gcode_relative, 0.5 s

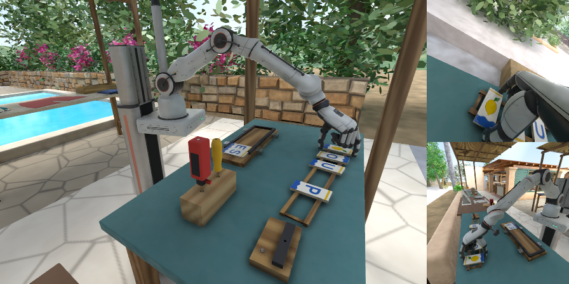R 874 -65 26, 4 6 -100, 91 -42 1, 72, tips 21 3 177, 21 130 179, 9 62 104, -14 58 93, -30 56 84. Base. Camera 638 -987 419, -30 87 -39, 95 32 -4

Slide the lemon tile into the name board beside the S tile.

G91 G1 X-3.8 Y-1.8 Z19.2 A0.0 B0.0 C0.0 S54.6
M100 (thumb) 0.9 18.0 -1.4
M100 (index) 1.6 -18.4 -1.5
M100 (middle) 0.0 -0.1 -6.4
M100 (ring) 0.2 0.8 -5.6
M100 (little) 1.1 1.3 -4.3
